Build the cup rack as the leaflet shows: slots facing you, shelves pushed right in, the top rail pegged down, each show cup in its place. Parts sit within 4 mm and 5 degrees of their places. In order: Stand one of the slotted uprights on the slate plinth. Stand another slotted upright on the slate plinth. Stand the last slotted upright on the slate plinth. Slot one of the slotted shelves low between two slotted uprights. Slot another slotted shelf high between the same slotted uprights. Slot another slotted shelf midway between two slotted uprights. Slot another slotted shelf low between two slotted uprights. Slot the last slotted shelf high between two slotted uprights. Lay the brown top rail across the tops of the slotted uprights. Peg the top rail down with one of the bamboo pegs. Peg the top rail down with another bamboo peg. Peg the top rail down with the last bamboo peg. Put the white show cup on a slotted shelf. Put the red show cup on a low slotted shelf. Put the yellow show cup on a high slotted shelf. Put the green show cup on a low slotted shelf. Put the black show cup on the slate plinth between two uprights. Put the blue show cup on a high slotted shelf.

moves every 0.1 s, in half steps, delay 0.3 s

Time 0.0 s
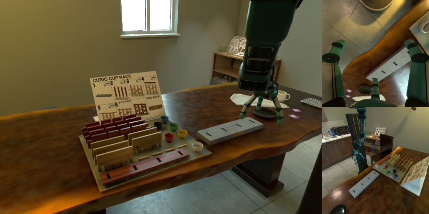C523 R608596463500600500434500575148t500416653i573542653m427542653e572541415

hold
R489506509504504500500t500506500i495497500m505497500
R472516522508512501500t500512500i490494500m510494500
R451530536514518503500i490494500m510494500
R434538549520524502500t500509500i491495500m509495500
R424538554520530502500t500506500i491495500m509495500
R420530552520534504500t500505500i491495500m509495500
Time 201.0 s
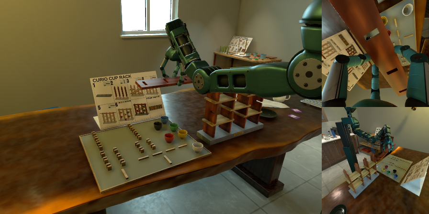C523 R518564502487599511456504410049t500480647i550529653m482510647e544546435

R600466529502502494500i451472481m522491488
R604472524500504494500i451472481m522491487
R608480518496504494500i451472481m522491487
R609488512494504494500i451472481m522491488
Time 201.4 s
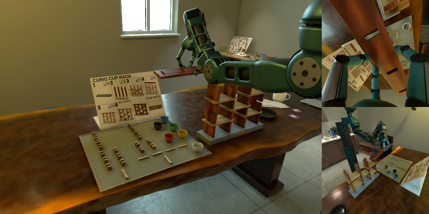C523 R538555511490599513455507411049t500480647i550529653m482510647e555541441

R609492508494504494500i451472481m522491488
R611498504494504494500i451472481m522491488
R610504498493504492500i451472481m522492487
R610512492491506493500i451472481m522492487
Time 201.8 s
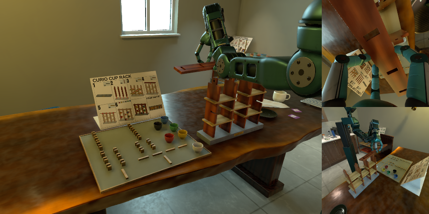C523 R562551514495599510453506412049t500480647i550529653m482510647e568538445

R607516486490506495500i451472481m522492488
R601520484490504497500i451472481m522492488
R591522485490504497500i451473481m522492488
R568520493492504497500m522492488
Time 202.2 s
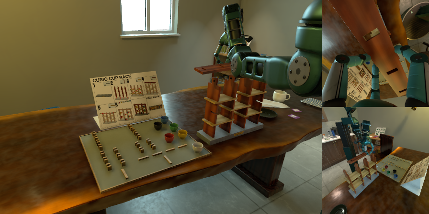C523 R585553513499600504450503413049t500480647i550529653m482510647e581539446

R533518508m522492488
R507512514m522492488
R499504508500500498500m522492488
Rm522492488
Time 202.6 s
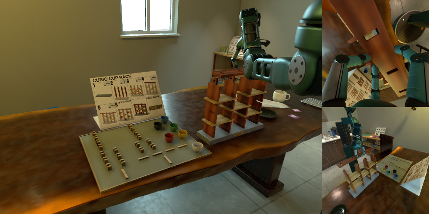C523 R603558511501600497448498415049t500480647i550529653m482510647e589540445

Rm522493488
Ri451473481m522493488
Rt500512494i451473481m522493488
Ri451473481m522493488
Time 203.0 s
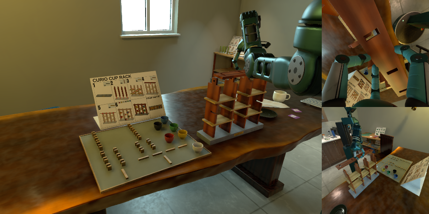C523 R603559513502600497448498415049t500480647i550529653m482510647e589539446

Ri451473481m522493488
Ri451473481m522493488
Ri451473481m522493488
Ri451473481m522493488
Ri451473481m522493488
Ri451473481m522493488
R500494500t501511495i451473481m522493488
R500480500i451473481m522493488e500480500
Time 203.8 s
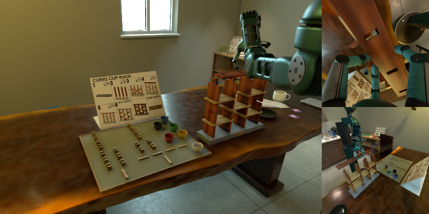C523 R603559513502600497448498415049t500480647i550529653m482510647e589540446

R500462498i451473481m522493488e500462500
R500450498i451473481m522493488e500452500
R500448498i451473481m522494488e500450502
R500452498i451473481m522494488e500454502
R500460498i451473481m522494488e500460500
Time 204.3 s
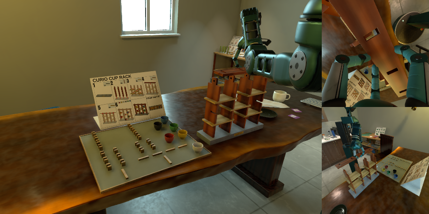C523 R603554513502600497448498415049t500479647i550529653m482510647e589533446

R500474500i451473481m522494488e500470498
Ri451473481m522494488
Ri451473481m522494488
Ri451473481m522494488
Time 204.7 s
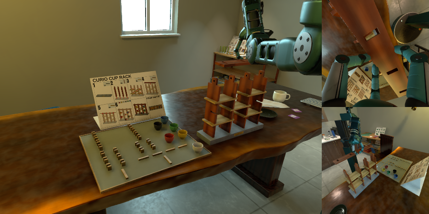C523 R603545513502600497448498415049t500479647i550529653m482510647e589524446

Ri451473481m522494488
Ri451473481m522494488
Ri451473481m522494489 B500500497
Ri451473481m522494489 B499500487
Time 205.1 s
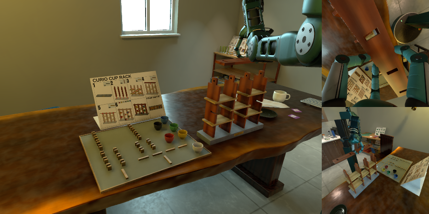C523 R603544513502600497448498415049t500479647i550529653m482510647e589524445

Ri451473481m522494489 B498500471
R504498500t501511495i451473481m522494489 B497500455
Rt501511495i451473481m522494489 B496500443
R506498498t501511495i451473481m522495489 B495500435
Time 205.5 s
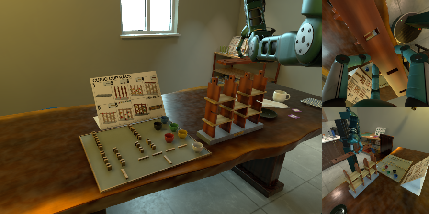C523 R609544513502600497444499417049t500479647i550529653m482510647e593524446

Ri451473481m522495489 B494500430
R502498496i451473481m522495489 B494500429
Rt501511494i451473481m522495489 B495500433
Rt501511494i451473481m522495489 B496500439
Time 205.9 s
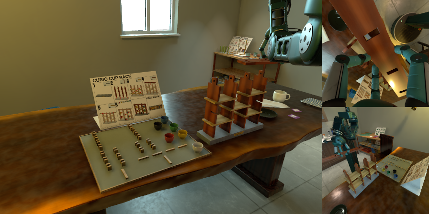C523 R641545507501600497430498429049t500479647i550529653m482510647e612524445

Rt501511495i451473481m522495489 B497500450
R496498502t501511495i451473481m522495489 B497500463
Rt501511495i451473481m522495489 B498500480
R494496500t501511495i451473481m522495489
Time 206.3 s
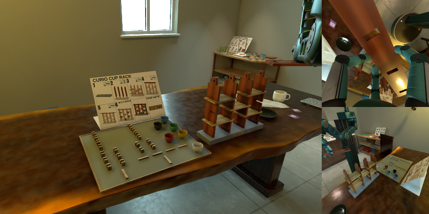C523 R671545496500600497418498443049t500479647i550529653m482510647e631524440

Rt501511495i451473481m522495489
R494498500t501511495i451473481m522495489
Rt501511495i451473481m522495489
Ri451473481m522495489
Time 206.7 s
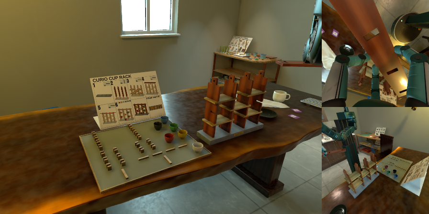C523 R676544494500600497416498446049t500479647i550529653m482510647e634524439

Rt501511494i451473481m522495489
Rt501511494i451473481m522496489
Ri451473481m522496489
Rt501511495i451473481m522496489
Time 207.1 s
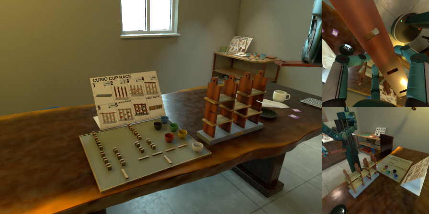C523 R675544494500600497416498446049t500479647i550529653m482510647e634524439

Rt501510495i451473481m522496489
R488500503500498500500t501510495i451473481m522496489
R461504513498492500500t501510495i451473481m522496489
R432508523496488500500t501510495i451473481m522496489
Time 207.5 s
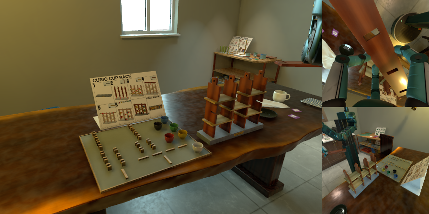C523 R675544494500600497416498446049t500479647i550529653m482510647e634524439

R410512529496484498500t501510495i451473481m522496489
R400516530496482498500t501510495i451473481m522496489
R396516530496482500500t501510495i451473481m522496489
R396514526496482500500t501510495i451473481m522496489
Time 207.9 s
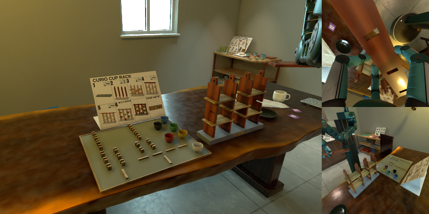C523 R663546499501600495421498439049t500479647i550529653m482510647e626528442

R397512522496480500500t501510495i451473481m522496489
R395514520498480500500t501510495i451473481m522496489
R395516518498482498500t501510495i451473481m522496490
R395518518498482498500t501510495i451473481m522497490
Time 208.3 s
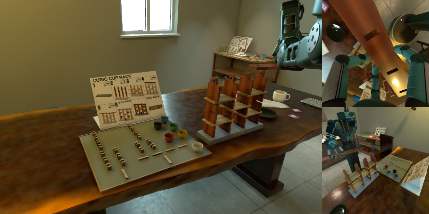C523 R640550505502600493430496428049t500479647i550529653m482510647e613532446

R395522516498480500500t501510495i451473481m522497490
R403522513500482500500t501510495i451473481m522497489
R415522510500484500500t501510495i451473481m522497489
R435522513500488500500t501510495i451473481m522497489
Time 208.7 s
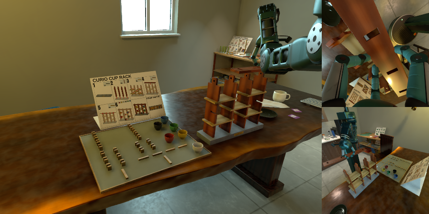C523 R618554509504600492441496419049t500479647i550529653m482511647e600536447

R457518519t501510495i451473481m522497489
R477512520500498500500t501510495i451473481m522497490
Rt501510495i451473481m522497490
Rt501510495i451473481m522497490
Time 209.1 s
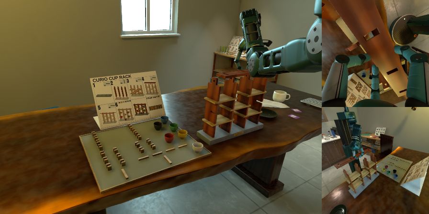C523 R603559512505600492448496414049t500479647i550529653m482511647e591538447

Rt501510495i451473481m522497490
R500498498t501510495i451473481m522497490
Rt501510495i451473481m522497490
Rt501510495i451473481m522497490
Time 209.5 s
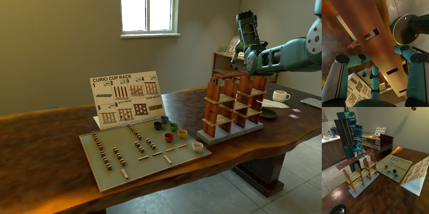C523 R602560513505600492449496414049t500479647i550529653m482511647e591537447

Rt501510495i451473481m522497490
Rt501510495i451473481m522497490
Rt501510495i451473481m522498490
Rt501510496i451473481m522498490
Rt501510496i451473481m522498490
Rt501510495i451473481m522498490
R494498506t501510495i451473481m522498490
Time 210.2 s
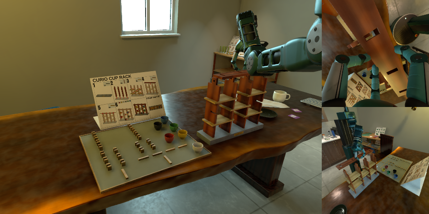C523 R602560513505600492449496414049t500479647i550529653m482511647e591537447

R488498521t501510495i451473481m522498490
R481498536t501510495i451473481m522498490
R477498542t501510495i451473481m522498490
R479502536t501510495i451473481m522498490
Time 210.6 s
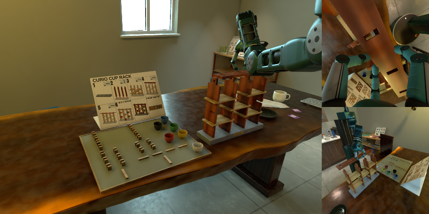C523 R602560514505600492449496414049t500479647i549529653m482511647e590535448

R488508523500500502500t501510495i451473481m522498490
R495508510t501510495i451473481m522498490
R498504502t501510495i451473481m522498490
Rt501510495i451473481m522498490
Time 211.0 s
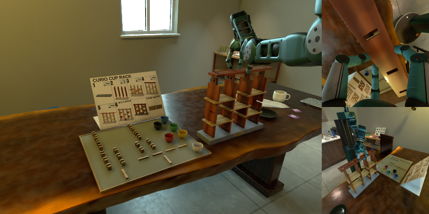C523 R597561522505600492449496414049t500479647i549529653m482511647e588525450

Rt501510495i451473481m522498490
Rt501510495i451473481m522498490
R500500500t501510495i451473481m522499490
R502504500t501510495i451473481m522499490
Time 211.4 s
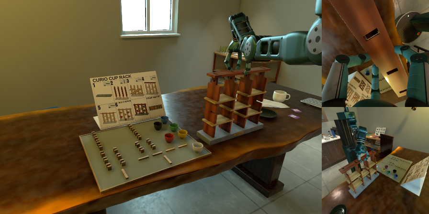C523 R597562523504600492449495414049t500479647i549529653m482511647e588525450

R502506498t501510495i451473481m522499490
R500508498t501510495i451473481m522499490
R500508498t501510495i451473481m522499490
R500510498t501509495i451473481m522499490
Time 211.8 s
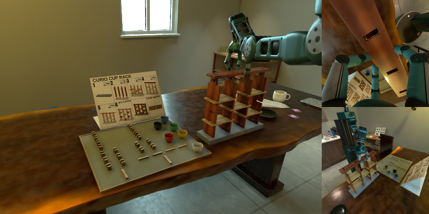C523 R597563523504600492449495414049t500479647i549529653m482511647e588526450

R500510500t501509495i451473481m522499490
R500508500t501510495i451473481m522499490
R500508500t501509495i451473481m522499490
R500508498t501509496i451473481m522499491
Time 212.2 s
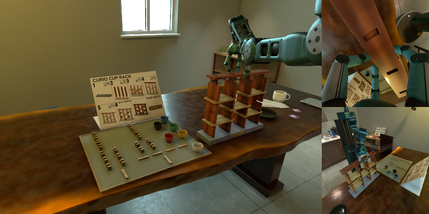C523 R597565523504600492449495414049t500479647i549529653m482511647e588527450

R500508498t501509496i451473481m522499491
R500508500t501509496i451473481m522499491
R500508500t501509495i451473481m522499490
R500508498t501509495i451473481m522499490
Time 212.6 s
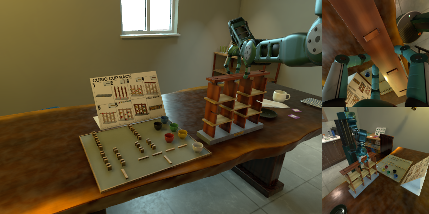C523 R597567523504600492449495414050t500479647i549529653m482511647e588528449

R500508498502498500500t501509496i451473481m522499490
R500510498t501509496i451473481m522499490
R500508498500500498500t501509496i451473481m522499490
R500502500t501509496i451473481m522500490
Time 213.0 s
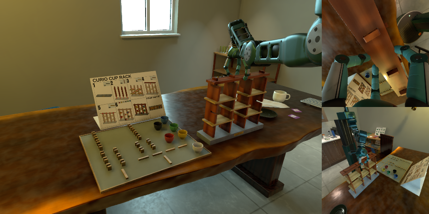C523 R597570523504600493449496414050t500479647i549529653m482511647e588530449

Rt501509496i451473481m522500491
Rt501509496i451473481m522500491
Rt501509496i451473481m522500491
Rt501509496i451473481m522500490
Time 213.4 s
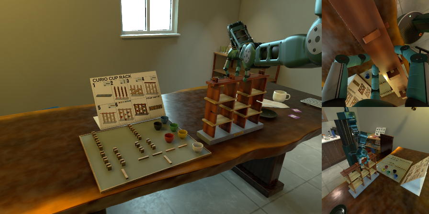C523 R597571523505600493449496414050t500479647i549529653m482511647e588531449

Rt501507497i459478488m517497493
Rt500503499i483491499m507500498
Rt500499500i500500501m500500501
Rt500499500i501500500m499501500
Rt500498500i501500500m498501500
R500500498t500497500m498501500
Rt500492501i503502500m494504501
Rt500475504i509505500m479512503
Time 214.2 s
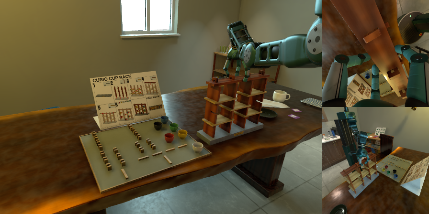C523 R597571523505600493449496414054t500478647i553530653m481511648e588531449

Rt500471504i514508499m468519503
Rt500473503i514508499m471517502
Ri508504499m484509501
Rt500492501i501501500
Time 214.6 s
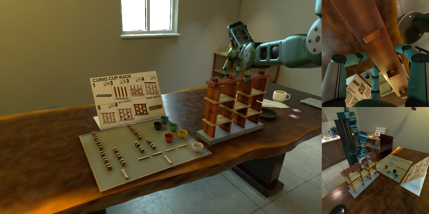C523 R597571523505600493449496414077t500462650i558533653m469518650e588531449

R500498500i498499500
R500478500i496498500
R500456500i496498500
R500446500i496498500m501500500
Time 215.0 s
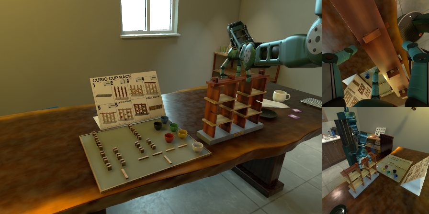C523 R597571523505600492449496414115t500441652i567539652m447531652e588531449

R500452498i496498500
R500470498i496498500
R500488500i496498500
R500498500i496498500
